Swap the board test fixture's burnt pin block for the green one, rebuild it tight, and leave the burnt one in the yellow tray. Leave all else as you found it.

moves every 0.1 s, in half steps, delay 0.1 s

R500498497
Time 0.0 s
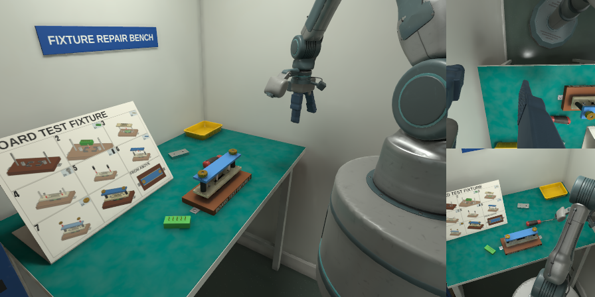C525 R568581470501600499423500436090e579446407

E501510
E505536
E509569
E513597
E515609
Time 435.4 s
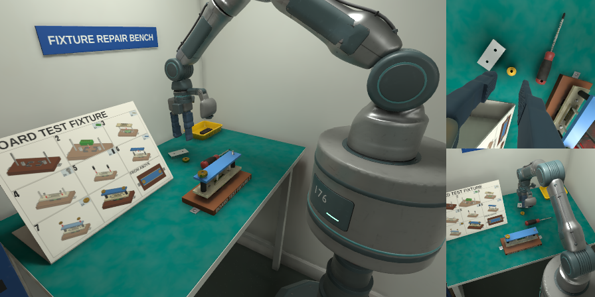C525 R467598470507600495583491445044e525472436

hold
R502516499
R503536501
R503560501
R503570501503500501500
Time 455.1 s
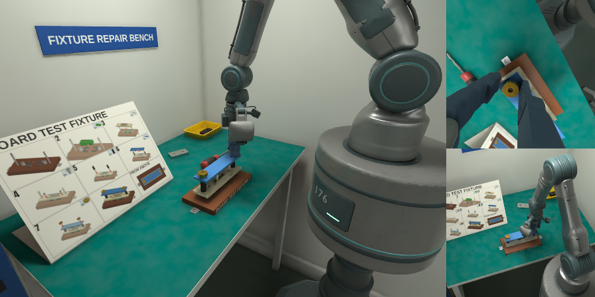C525 R510599439500600500531500405037e543447421

R515496511501382498500
R511496513501380498500
R508498515501380501500
R504498517501382502500
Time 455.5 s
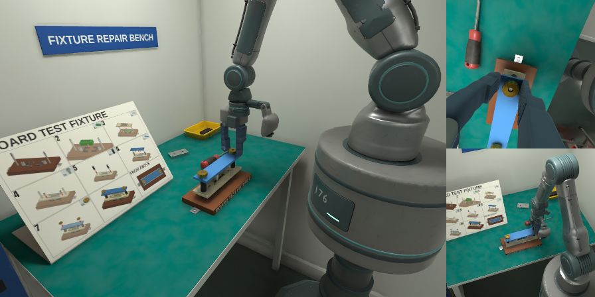C525 R512599441500600500592500462037e544447423

R501498517502382499500
R499498514502382500500
R498498510502390500500
R497496503502412500500
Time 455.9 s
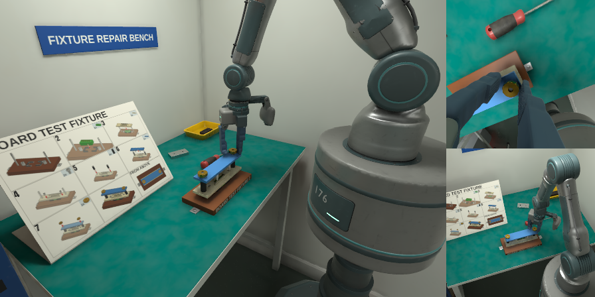C525 R512599445500600500590500543037e544448425

R496496500502442501500
R497498498500472500500
hold
hold
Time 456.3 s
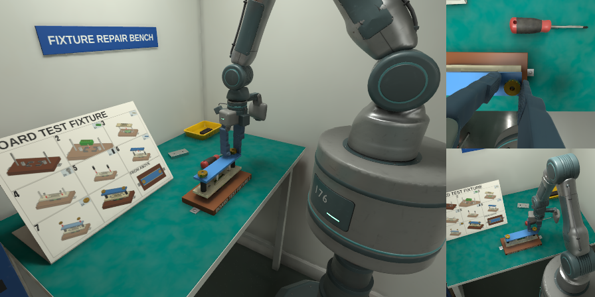C525 R511599445501600500575500566037e544448425

R501498498500502500488
hold
hold
hold
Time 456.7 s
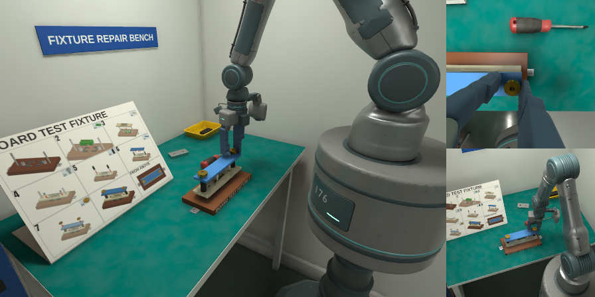C525 R511599445501600500576500566029e544448425

hold
hold
hold
R505498494502518501500
R509498489502544501500
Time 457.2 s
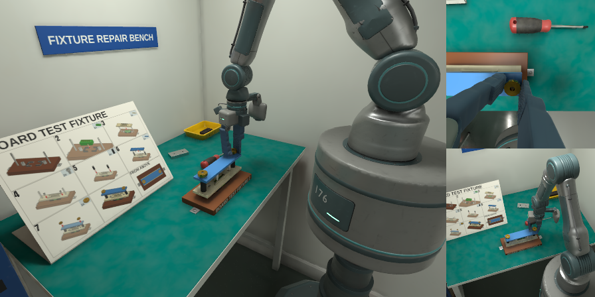C525 R511599445501600500576499565029e544448424

R508498483499576502500
R507498481497602501500
R502498479498614499500
R500498480498618500500
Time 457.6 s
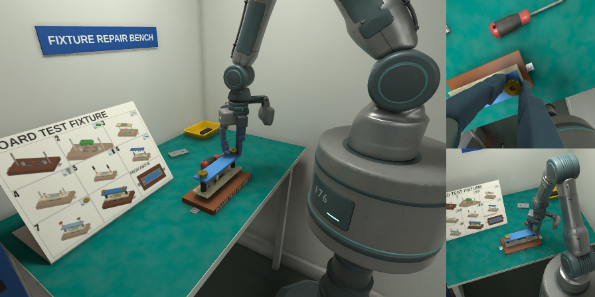C525 R511599442500600501599500511029e544447423

R496498482498618500500
R493496485498620500500
R491496489498620501500
R488496491497618502500
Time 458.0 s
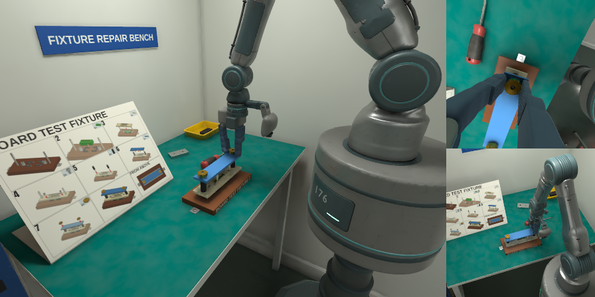C525 R510599439501600501573499432028e543447421

R485496495497618503500
R485496499499618502500
R485496502499618502500
R486496505500618502500
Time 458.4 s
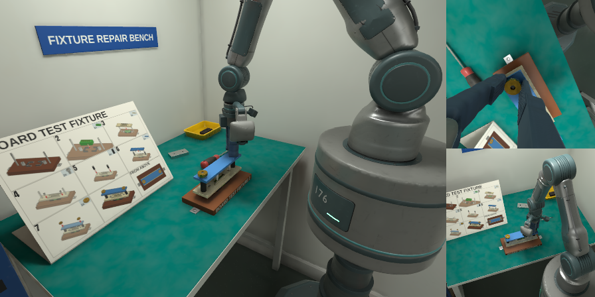C525 R507599439501600500496500400028e541448421

R487496508500618502500
R490496512499618503500
R493496514499618503500
R496496516501618501500
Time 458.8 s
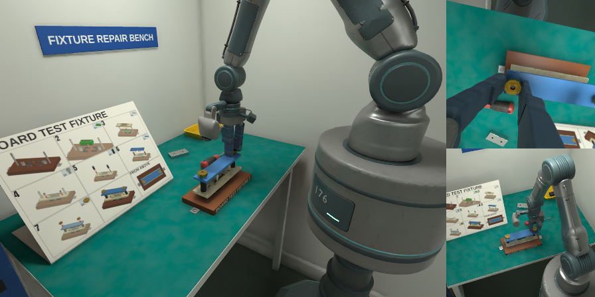C525 R505599440501600499422500438028e541449422

R501496517502618501500
R505496517501618503500
R508496515502618500500
R511496515500618500500
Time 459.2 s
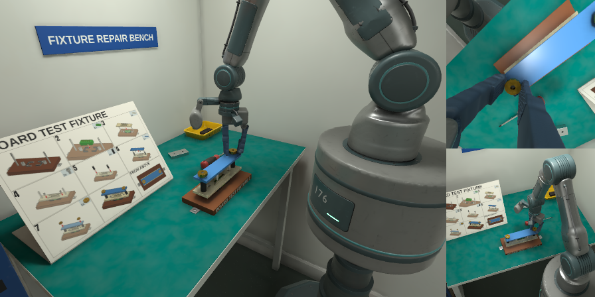C525 R504599443500600499402500518028e541449424

R514496512500618500500
R517496509502618499500
R517496507501618499500
R516496505501618498500
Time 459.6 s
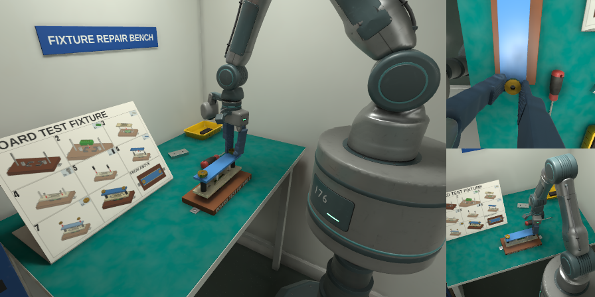C525 R507599446500600500450500586028e543449425

R513496501500600500500
R508496500500574500509
R504496500500542500500
R502496500500516498500
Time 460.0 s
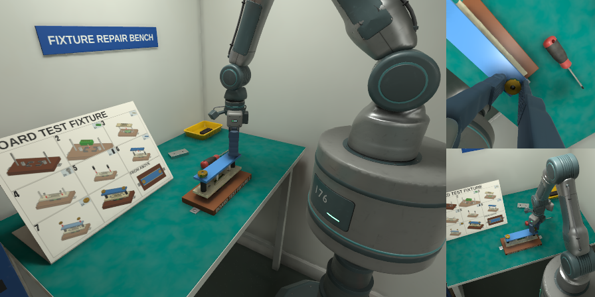C525 R508599446499600501513500599035e543448425

hold
R502498498500498500500
R496498501500480500500
R490498504500456500500
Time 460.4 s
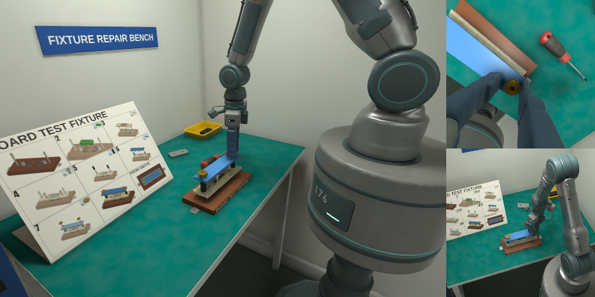C525 R508599446500600500514500599037e543449425

R486498500500424500500
R488498494500398500500
R489496488502384502500
R490496486501382503500
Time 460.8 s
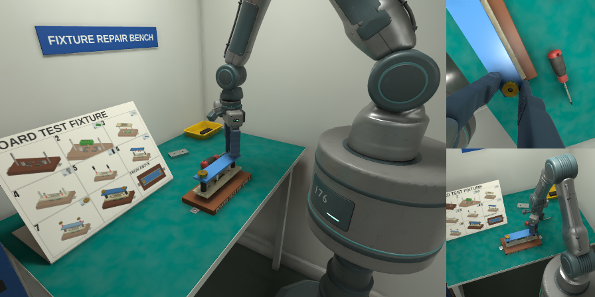C525 R505599446501600500456500590037e542449424

R493496484500382500500
R495498482500382500500
R499498481500382500500
R504498481501382502500
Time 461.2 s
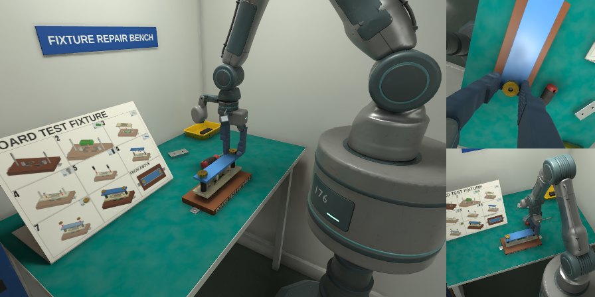C525 R504599442500600500403500525037e541449422

R509496482500382502500
R513498485500382500500
R514498487500382500500
R515498488500382500500
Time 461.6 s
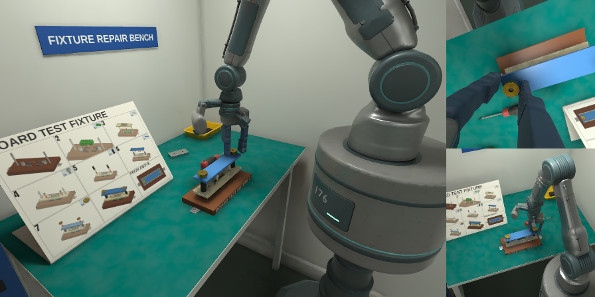C525 R505599439500600500418500443037e541448421

R519496493500382500500
R522498496502382499500
R520498500502382499500
R519498502500382500500
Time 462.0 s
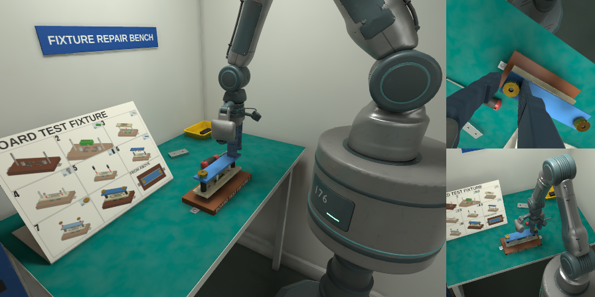C525 R508599438500600500489500401037e542447421

R518498508500382500500
R516498511500382500500
R511496514503382499500
R509496514503382500500
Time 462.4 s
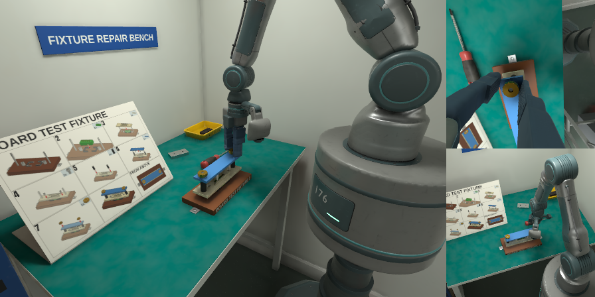C525 R512599440500600499568499426037e544447422

R506498516501382499500
R504498516500380500500
R500498515500380500500
R499498512502384500500
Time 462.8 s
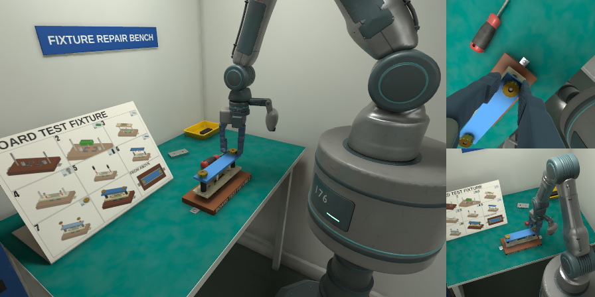C525 R512599443500600499600500504037e544447424

R497498508502402500500
R495496502502426501500
R497496498502456501500
hold
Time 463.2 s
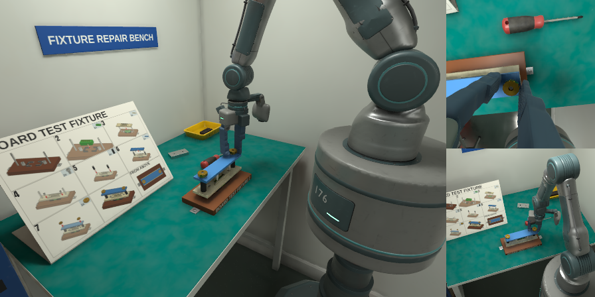C525 R511599445500600500577500563037e544448424

R501498498500498500500
hold
hold
R503498500500500500488
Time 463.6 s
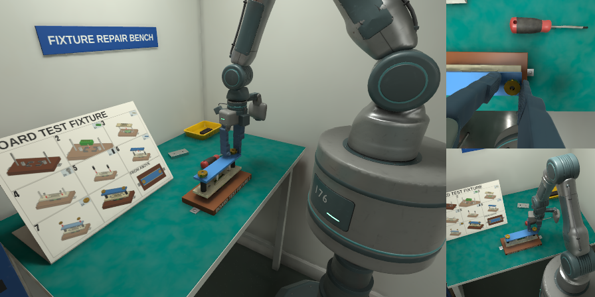C525 R511599445501600500575499566037e544448424

hold
hold
hold
hold
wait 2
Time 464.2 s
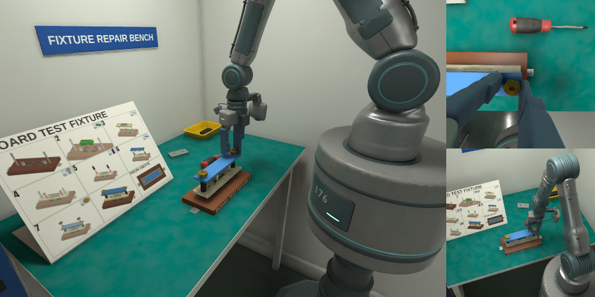C525 R511599445501600500575499566029e544448425

hold
R504498498500502500500
R505498494500520500500
R509498489500544500500
R509498485499576502500
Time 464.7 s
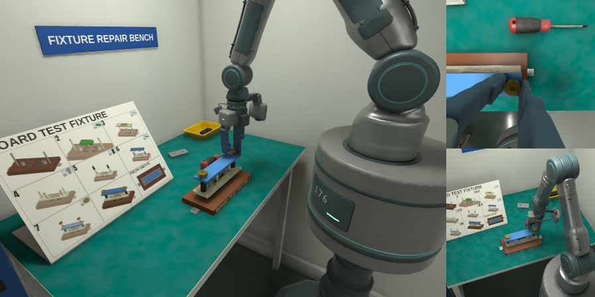C525 R511599444501600500581499558029e544448424

R507498481499600502500
R502496479498614499500
R498496479498618500500
R494498482498618502500
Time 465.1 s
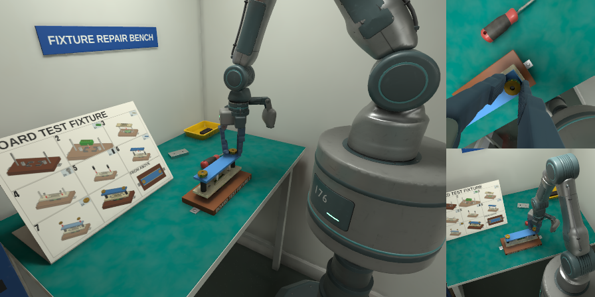C525 R512599442501600500599499490029e543447422

R491498486498618502500
R489496490498620501500
R487496492498618501500
R485496495499618502500
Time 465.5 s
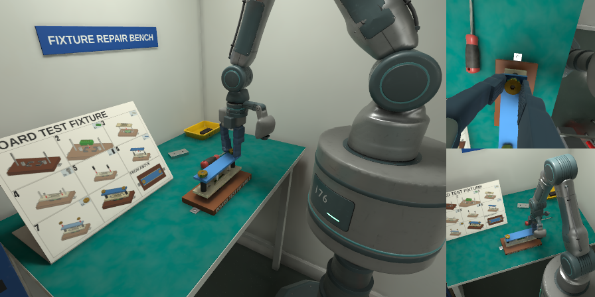C525 R510599439501600500557499418029e542447421

R485496499499618502500
R487496502499618502500
R488496505500618502500
R489496510500618502500
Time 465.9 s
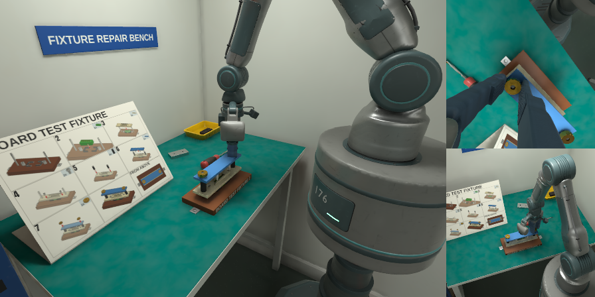C525 R507599439501600499475500403028e541448421

R490496512501618502500
R493496514501618502500
R496496516500618503500
R501496517501618503500
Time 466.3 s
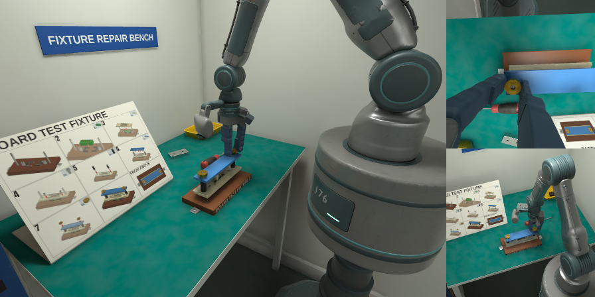C525 R505599441501600499410500456028e541449422

R505496517502618501500
R508496517502618500500
R511496515500618500500
R514496512500618500500
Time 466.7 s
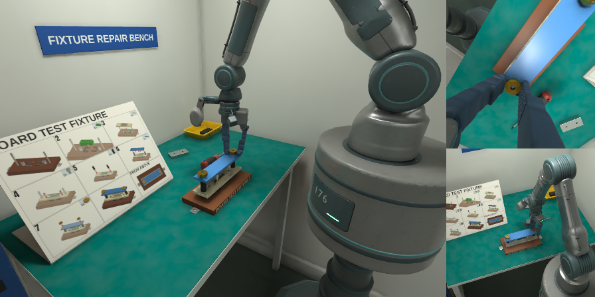C525 R505599444500600500408500539028e542449424

R517496509502618499500
R517496507501618499500
R516496504501616498500
R513496501500598500500
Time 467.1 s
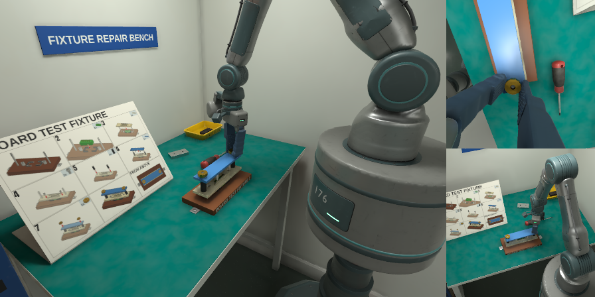C525 R507599446499600500470500595028e543449425

R508496500500574500509
R504496500500544500500
hold
R504498499500502498500
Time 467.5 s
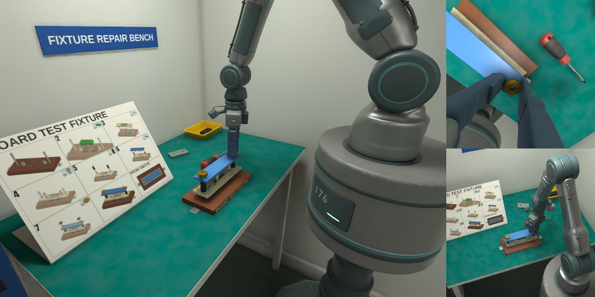C525 R508599446499600501516499599037e543448425

hold
R498498500500480500500
R490498502500456500500
R486498500500424500500
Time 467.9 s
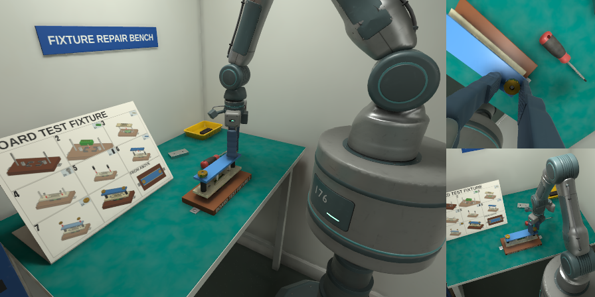C525 R508599446500600500507500600037e543449425

R486496494500398500500
R487496488500384500500
R490496486502382501500
R493498484501382503500
